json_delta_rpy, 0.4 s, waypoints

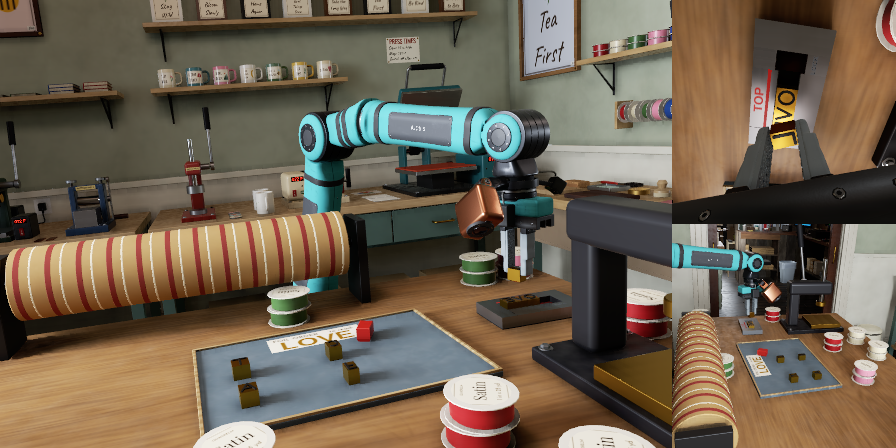R 618 429 90, 0 -1 -100, 81 59 0, 25. Base. Camera 1525 173 346, -98 -6 -17, -4 100 -8

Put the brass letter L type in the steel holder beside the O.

{"arm": {"position": {"x": -12.1, "y": 45.6, "z": -28.8}, "rotation": {"roll": 0.4, "pitch": 0.1, "yaw": -20.4}, "grip": 0.00}, "base": {"forward": -0.1, "left": 0.0, "turn_left": 0.0}}
